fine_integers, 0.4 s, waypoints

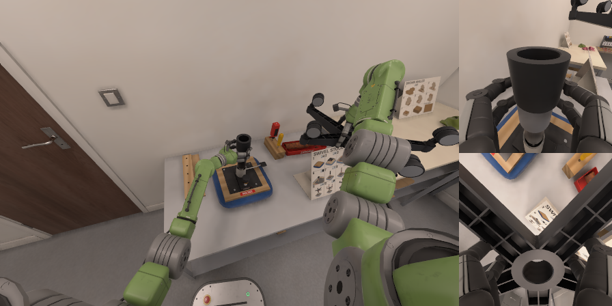R 583 -550 1122, 0 0 -100, 86 -51 0, 118, tips 17 -64 145, 18 70 144, -18 45 146, -18 -40 146. L 681 -136 1003, 63 -75 -21, -76 -65 0, 65, tips 18 42 146, 18 -38 146, -18 -38 146, -18 38 146. Base. Camera 117 -13 1552, 70 -7 -71, -10 -100 0
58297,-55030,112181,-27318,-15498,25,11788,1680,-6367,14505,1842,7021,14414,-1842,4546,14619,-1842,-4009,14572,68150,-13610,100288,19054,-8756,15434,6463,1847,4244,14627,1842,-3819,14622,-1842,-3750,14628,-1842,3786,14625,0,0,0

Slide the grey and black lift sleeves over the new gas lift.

58259,-54950,112686,-27399,-15534,220,10313,1867,-178,13711,1342,-579,13614,-2142,-2651,10419,-2142,2792,10771,68150,-13610,93788,19050,-8754,15456,5002,1846,2743,14452,1842,-1654,14249,-1842,-1683,14231,-1842,1758,14239,-13,26,4
